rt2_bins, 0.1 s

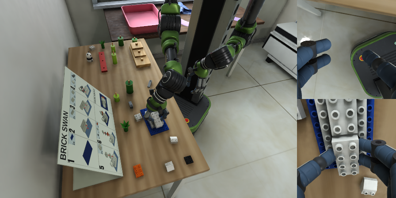R 610 100 801, -5 3 -100, -85 52 6, 25, tips 0 -21 144, 12 21 146, -12 21 146. L 347 144 830, 27 -8 -96, -52 -85 -8, 42, tips 0 30 146, 12 -29 147, -12 -29 147. Base. Camera 994 326 1464, -53 -38 -76, -61 80 2

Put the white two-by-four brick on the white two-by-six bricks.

0 128 127 128 135 122 128 229 128 122 130 128 134 130 128 134 130 128 128 128 128 128 128 169 128 128 128 128 128 128 128 128 128 128 128 128
